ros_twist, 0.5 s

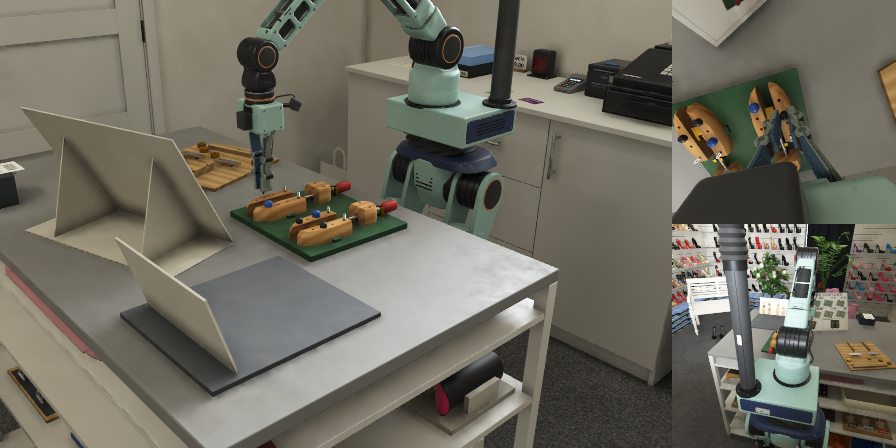R 585 -8 84, -1 0 -100, -4 -100 0, 14. Base. Camera 1462 1218 638, -61 -68 -40, -75 66 1

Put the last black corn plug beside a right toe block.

twist: {linear: {x: -0.007, y: -0.001, z: -0.015}, angular: {x: 0.00, y: 0.00, z: 0.00}}
gripper: {position: 0.008}
cmd_vel: {linear: {x: 0.000, y: 0.000}, angular: {z: 0.000}}
